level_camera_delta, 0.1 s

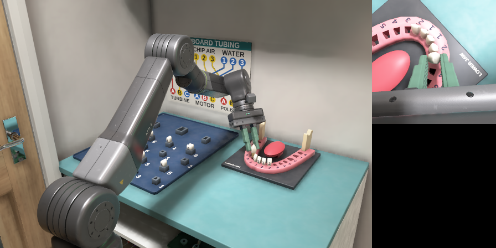R 199 524 1008, 15 83 -53, -96 0 -28, 18. Base. Camera 595, -1 40 92, 100 4 0

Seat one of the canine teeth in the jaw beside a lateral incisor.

R500505500500500500483 B500500500
